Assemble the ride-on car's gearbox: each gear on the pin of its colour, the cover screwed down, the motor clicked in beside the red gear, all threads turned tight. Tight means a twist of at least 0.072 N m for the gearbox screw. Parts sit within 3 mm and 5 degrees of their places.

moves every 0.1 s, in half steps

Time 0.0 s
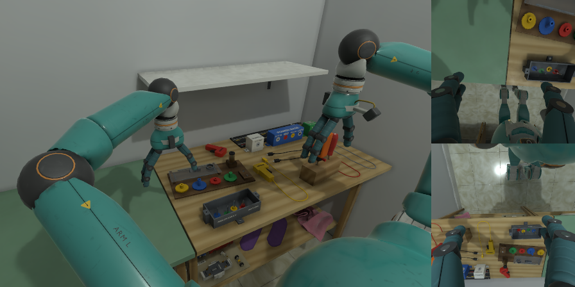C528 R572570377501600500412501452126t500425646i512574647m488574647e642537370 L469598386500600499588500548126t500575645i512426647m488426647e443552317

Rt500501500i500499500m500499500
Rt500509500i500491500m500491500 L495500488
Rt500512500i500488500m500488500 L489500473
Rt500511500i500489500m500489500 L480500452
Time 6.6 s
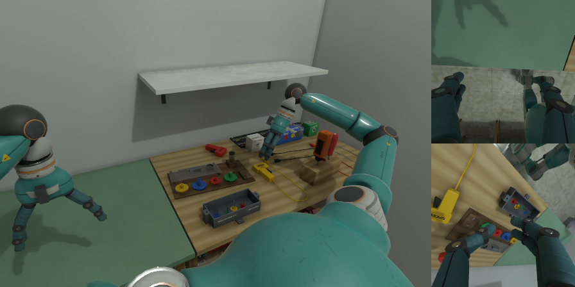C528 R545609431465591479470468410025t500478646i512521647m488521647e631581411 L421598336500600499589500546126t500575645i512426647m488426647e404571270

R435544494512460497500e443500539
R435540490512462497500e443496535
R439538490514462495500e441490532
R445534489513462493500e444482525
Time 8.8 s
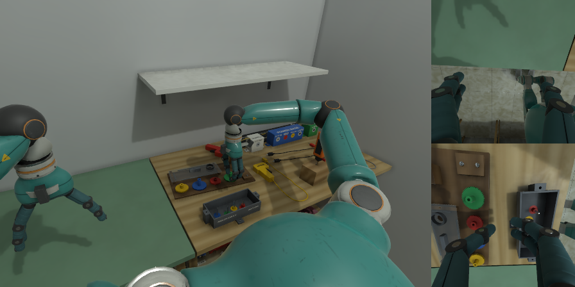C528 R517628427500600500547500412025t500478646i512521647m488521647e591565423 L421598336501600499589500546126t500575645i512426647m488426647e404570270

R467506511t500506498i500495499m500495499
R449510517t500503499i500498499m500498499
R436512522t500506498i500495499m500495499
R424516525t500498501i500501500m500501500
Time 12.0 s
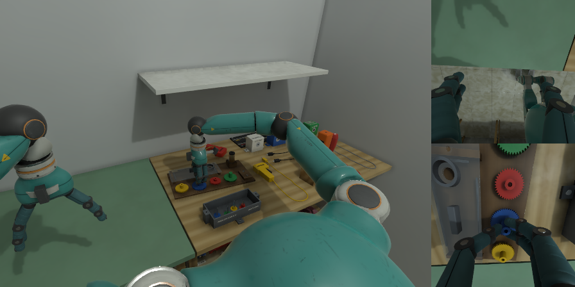C528 R486643438500600500547499412002t500491645i512510646m488510646e558576423 L421598336501600499589500546126t500575645i512426647m488426647e405570270

R500464500
R500458500i500492497
R500462500
R500476500
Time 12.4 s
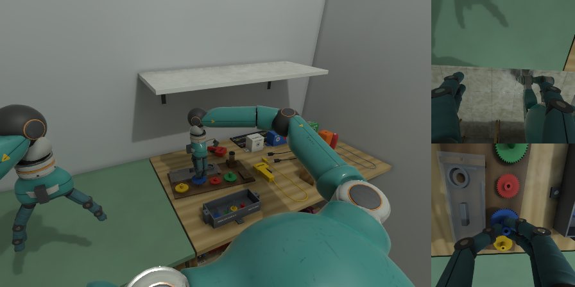C528 R486634438500600500547500412002t500491645i512510646m488510646e558572423 L421598336501600499589500546126t500575645i512426647m488426647e405570270

hold
hold
R508494481
R519486462
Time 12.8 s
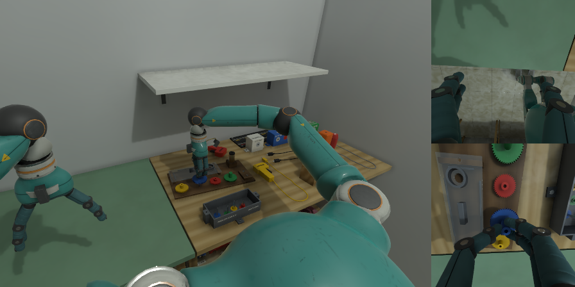C528 R486634436500600500547500412002t500491645i512510646m488510646e559571423 L421598336501600499589500546126t500575645i512426647m488426647e405570270

R529478441498500500500
R537478422
R544484410496500498500e542470498
R546494405
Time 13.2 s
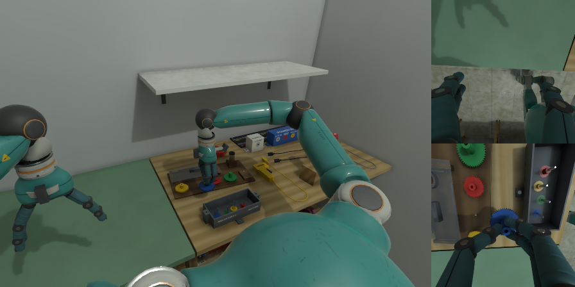C528 R495629418500600498547498412002t500491645i512510646m488510646e568566423 L421598336501600499589500546126t500575645i512426647m488426647e405570270

R544504410496500498500
R539512418
R530516435496500498500
R520514454
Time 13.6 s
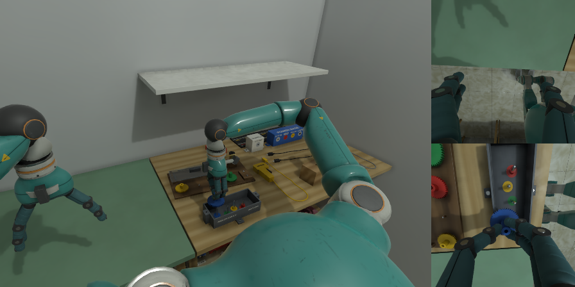C528 R503632402501600496547496412002t500491645i512510646m488510646e574563423 L421598336501600499589500546126t500575645i512426647m488426647e404570270

R510508477
R503502494498500500500
hold
hold
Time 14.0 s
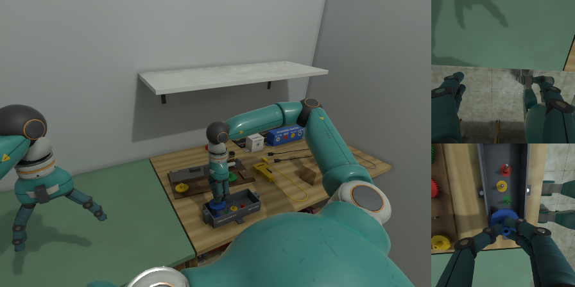C528 R504632400501600495547495412002t500491645i512510646m488510646e574564423 L421598336501600499589500546126t500575645i512426647m488426647e404570270

R500506500498500498500
R500510500
R500512500
R500512500
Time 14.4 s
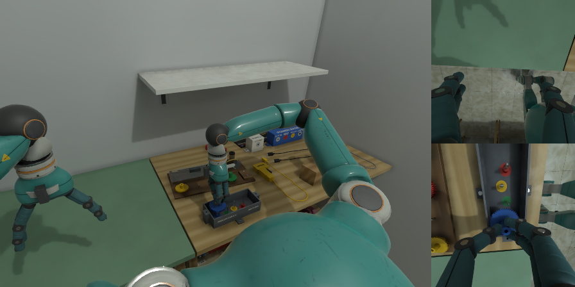C528 R504634400502600494547494412002t500491645i512510646m488510646e574565423 L421598336501600499589500546126t500575645i512426647m488426647e404570270

R500512500
R500510500
R500506500
hold
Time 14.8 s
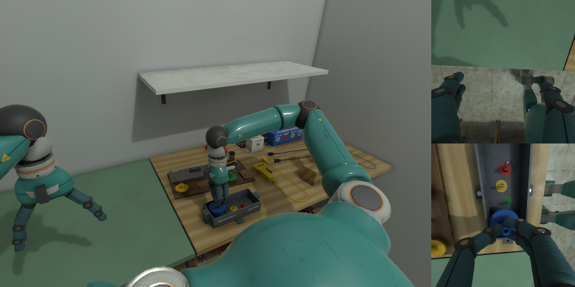C528 R504636400502600494547494412002t500491645i512510646m488510646e573566424 L421598336501600499589500546126t500575645i512426647m488426647e404570270

hold
R500514500
R500528500
R500534500
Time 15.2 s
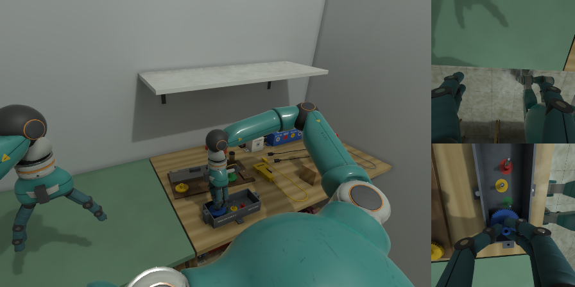C528 R504640400502600494547494412002t500491645i512510646m488510646e573567424 L421598336501600499589500546126t500575645i512426647m488426647e404570270

R500530502t500508497i500494498m500492497e496508502
R500518502t500503499i500498499m500497499
Rt500499500i500501500m500501500
Rt500498500i500502500m500502500
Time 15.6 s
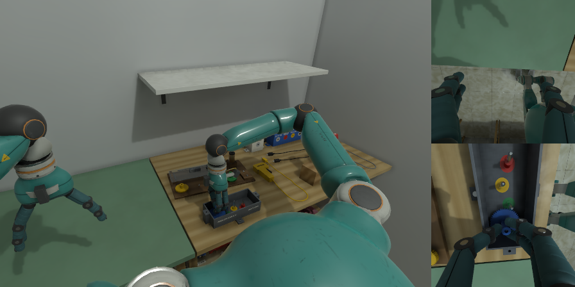C528 R504643400502600494547494412005t500490645i512511647m488512647e572568425 L421598336501600499589500546126t500575645i512426647m488426647e405570270

Rt500497500i500503500m500503500
R500500500t500496500i500503500m500503500
Ri500503500
Rm500501499
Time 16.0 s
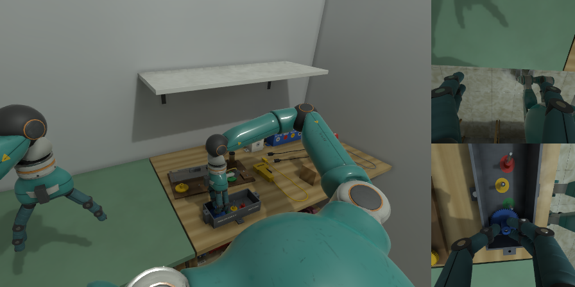C528 R504643400502600494547494412011t500487645i512514647m488515647e572568425 L421598336501600499589500546126t500575645i512426647m488426647e404570270

Ri500501500
hold
Rt500498500
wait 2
R500484504t500492501i500503500m500503501
R503468510t500491501i500504500m500503500
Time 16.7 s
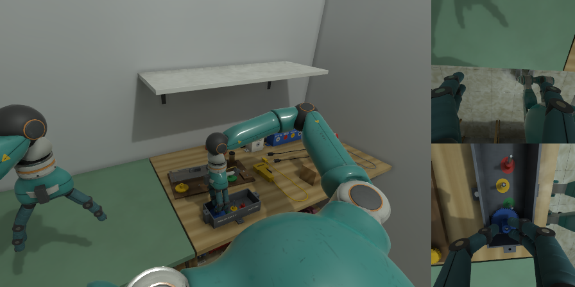C528 R504642400502600494547494412014t500484645i512515647m488516646e573568424 L421598336501600499589500546126t500575645i512426647m488426647e405570270

R511468531t500494501m500503500
R517476557502500500500
R523486578t500501500
R524494588502500502500t500501500
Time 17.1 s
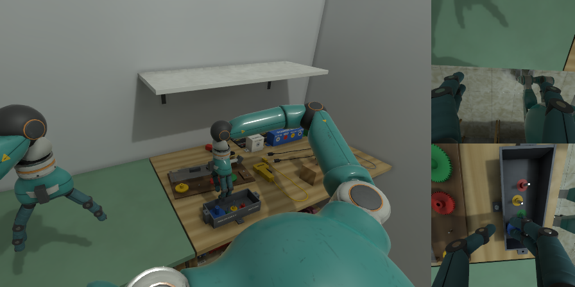C528 R508636414501600495546495412023t500479646i512519647m488519646e579567425 L421598336501600499589500546126t500575645i512426647m488426647e405570270

R526498590504500502500
R527496592
R527496592504500500500e524504500
R524498590e518500498
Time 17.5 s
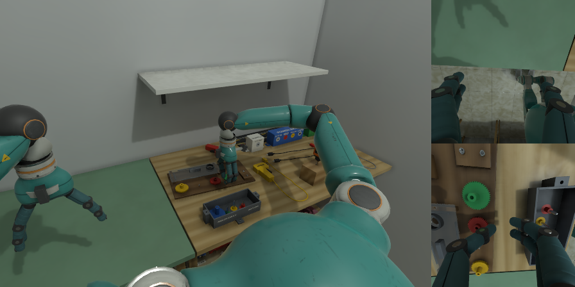C528 R513636431501600497547497412022t500480645i512519647m488519646e586569425 L421598336501600499589500546126t500575645i512426647m488426647e404571270

R522498582504500502500e514506501
R521498572e512506501
R517498557e506506501
R512498541502500500500
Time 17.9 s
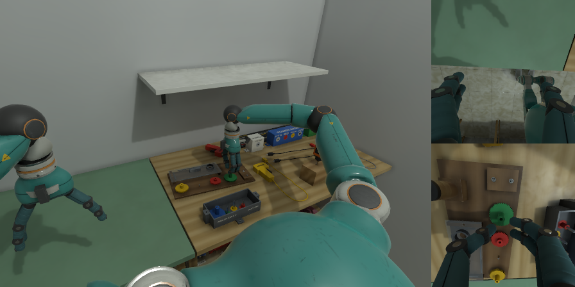C528 R517635448500600499547499412022t500480645i512519647m488519646e588570425 L421598336501600499589500546126t500575645i512426647m488426647e405570270

R504500522
R501500506
hold
hold
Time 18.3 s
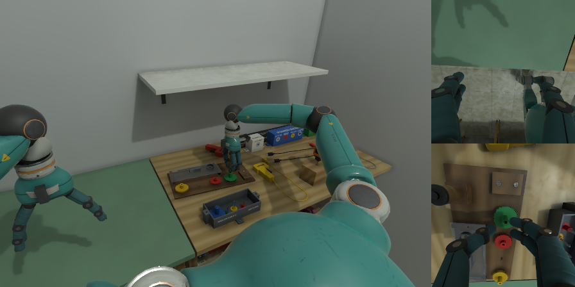C528 R518635450500600499547499412022t500480645i512519647m488519646e588571426 L421598336501600499589500546126t500575645i512426647m488426647e405570270

R500516498
R500532498502500502500
R500538498
R500534498
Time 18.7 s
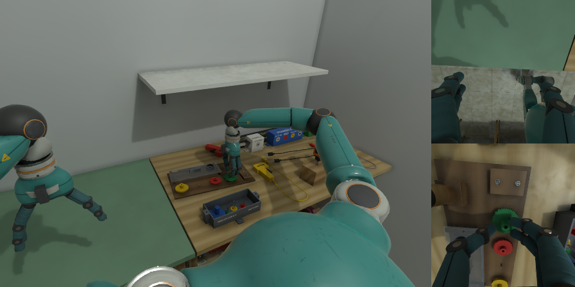C528 R518642449499600500547501412022t500480645i512519647m488519646e588573426 L421598336501600499589500546126t500575645i512426647m488426647e405570270

R500522500
R500506500
hold
Rt500504500i500496500m500496500
Rt500505500i500495500m500495500
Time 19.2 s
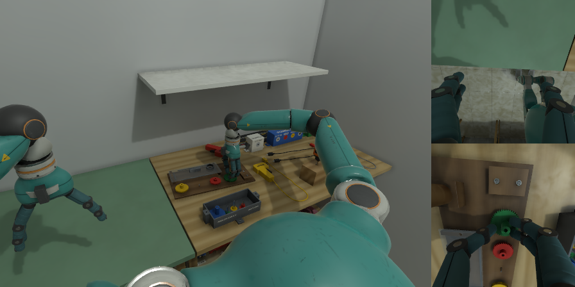C528 R518643449499600500547501412021t500480646i512518647m488519646e588574426 L421598336501600499589500546126t500575645i512426647m488426647e405570270

Rt500505500i500495500
Rt500505500i500495500m500495500
Rt500505500i500495500m500495500
Rt500505500i500495500m500495500
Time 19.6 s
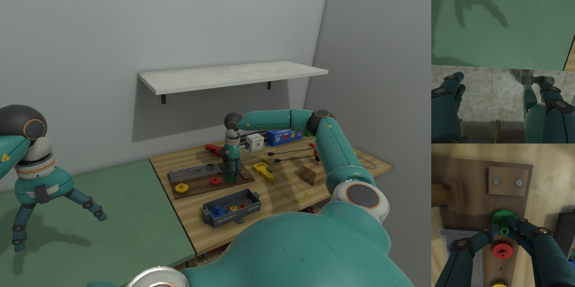C528 R518643449499600500547501412009t500487646i512513647m488513647e589574426 L421598336501600499589500546126t500575645i512426647m488426647e405570270

Rt500505500i500494500m500495500
Rt500501499i500498499m500499499
Rt500506497i500495497m500496498
Rt500510495i500492496m500493497
